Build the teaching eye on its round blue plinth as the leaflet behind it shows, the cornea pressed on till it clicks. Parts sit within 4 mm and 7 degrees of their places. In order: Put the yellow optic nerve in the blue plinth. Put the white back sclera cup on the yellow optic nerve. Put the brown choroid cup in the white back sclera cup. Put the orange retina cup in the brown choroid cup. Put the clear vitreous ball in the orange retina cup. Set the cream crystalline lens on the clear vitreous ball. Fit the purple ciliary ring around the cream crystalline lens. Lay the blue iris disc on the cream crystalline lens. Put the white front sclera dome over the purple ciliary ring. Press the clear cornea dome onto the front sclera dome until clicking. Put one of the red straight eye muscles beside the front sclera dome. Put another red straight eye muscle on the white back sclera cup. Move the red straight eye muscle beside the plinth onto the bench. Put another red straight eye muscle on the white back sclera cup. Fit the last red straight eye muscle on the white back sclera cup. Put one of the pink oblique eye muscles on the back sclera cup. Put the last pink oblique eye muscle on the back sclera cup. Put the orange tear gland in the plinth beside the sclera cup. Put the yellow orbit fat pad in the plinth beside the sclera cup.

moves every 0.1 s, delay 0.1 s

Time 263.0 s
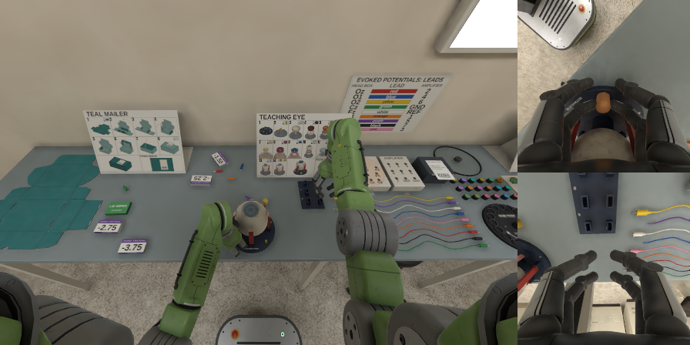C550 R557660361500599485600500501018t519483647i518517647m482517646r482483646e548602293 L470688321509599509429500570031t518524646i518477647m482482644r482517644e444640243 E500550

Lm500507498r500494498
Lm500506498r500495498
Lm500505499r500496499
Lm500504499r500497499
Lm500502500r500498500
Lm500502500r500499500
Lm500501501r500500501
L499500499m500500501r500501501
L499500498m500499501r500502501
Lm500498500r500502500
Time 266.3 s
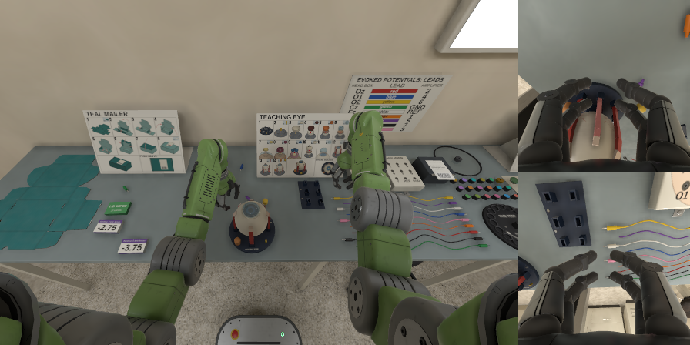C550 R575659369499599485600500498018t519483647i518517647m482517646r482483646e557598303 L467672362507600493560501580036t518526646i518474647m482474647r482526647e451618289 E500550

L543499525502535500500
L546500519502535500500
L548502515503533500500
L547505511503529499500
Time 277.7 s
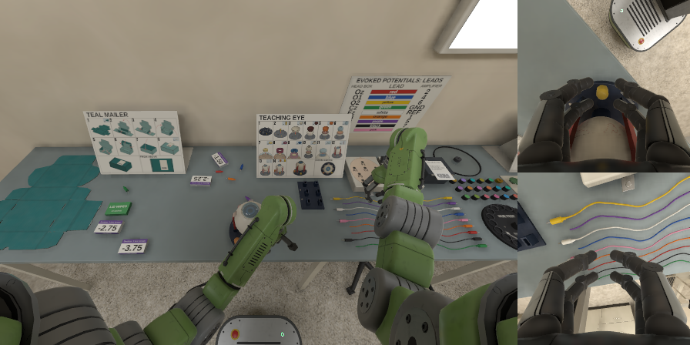C550 R604666358497599485598500481018t519483647i518517647m482517646r482483646e571601298 L503679319495600505430501429030t518524647i518477647m482476646r482524646e458641260 E500550

L492456483
L481456485
L466454491
L453459500
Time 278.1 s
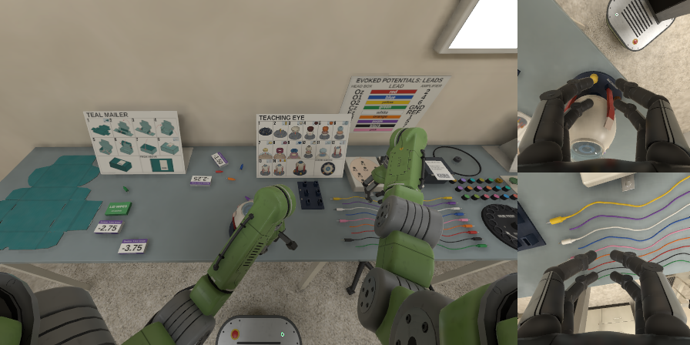C550 R604666358497599485598500481018t519483647i518517647m482517646r482483646e571601299 L495657314496600506430501429031t518524647i518477647m482476646r482524646e453624254 E500550

L444472509
L440487518
L441500526
L443510531e496502511
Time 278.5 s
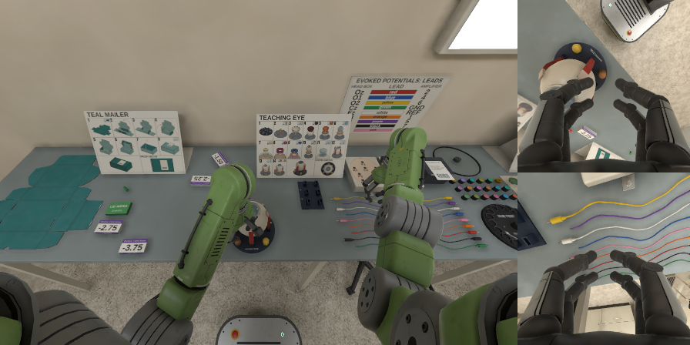C550 R605666358497599485598500481018t519483647i518517647m482517646r482483646e571601299 L471650321496600505430501429030t518524647i518477647m482476646r482524646e448617252 E500550

L446517535
L448521536
L448522537
L450521534
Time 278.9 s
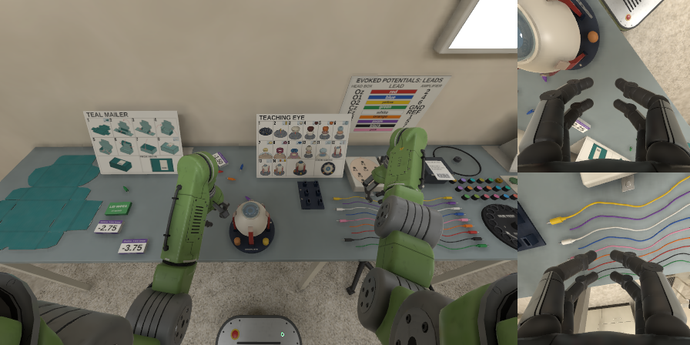C550 R604666358497599485598500481018t519483647i518517647m482517646r482483646e571601298 L452657335496600504430500429030t518524647i518477647m482476646r482524646e446620258 E500550

L453519529
L461515522
L473510514
L484506507
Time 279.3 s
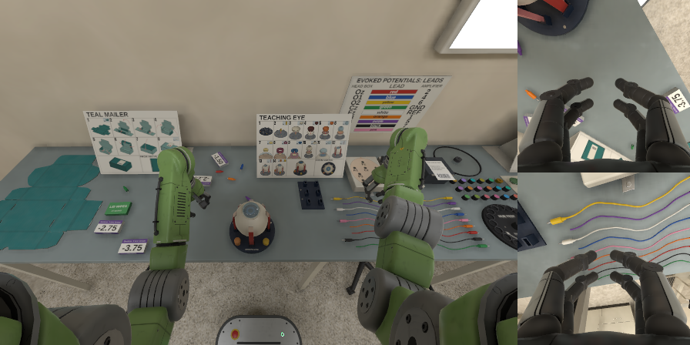C550 R605666358498599485598499481018t519483647i518517647m482517646r482483646e571601298 L433665347496600504430500429030t518524647i518477647m482476646r482524646e442624270 E500550

L493502502
hold
hold
hold
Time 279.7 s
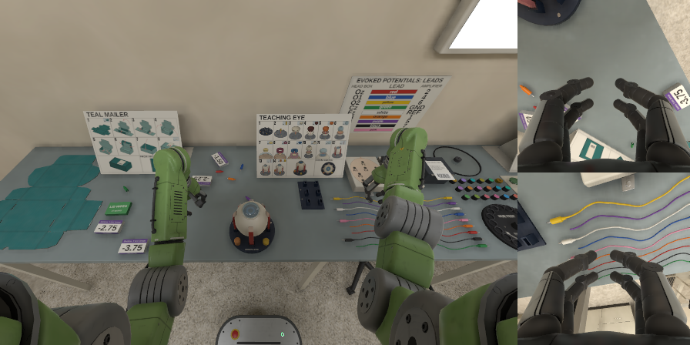C550 R605666358497599485598500481018t519483647i518517647m482517646r482483646e571601298 L431665348495600505430500429030t518524647i518477647m482476646r482524646e441624270 E500550

hold
hold
hold
hold
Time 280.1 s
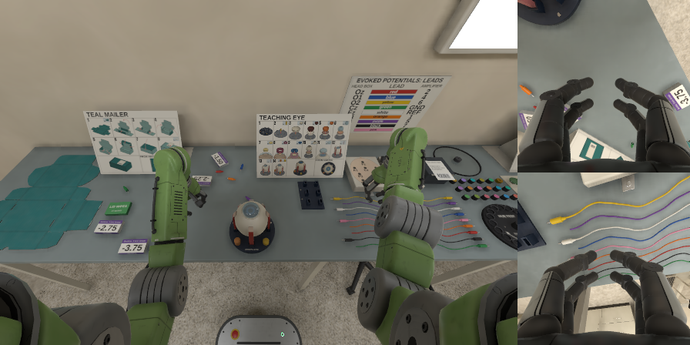C550 R605666358497599485598500481018t519483647i518517647m482517646r482483646e571601298 L431666348495600505430500429030t518524647i518477647m482476646r482524646e441624270 E500550

hold
hold
hold
hold
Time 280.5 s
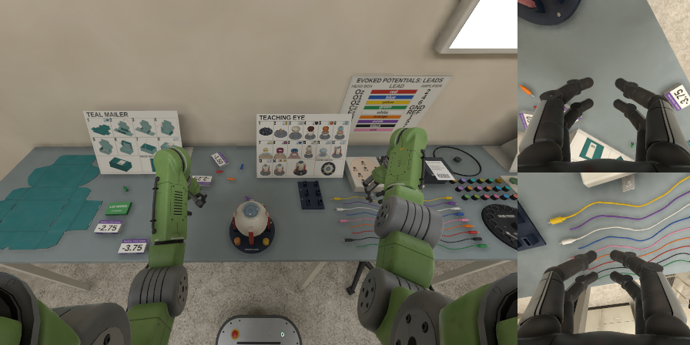C550 R605666358497599485598500481018t519483647i518517647m482517646r482483646e571601298 L431666348495600505430500429030t518524647i518477647m482476646r482524646e441624270 E500550

done
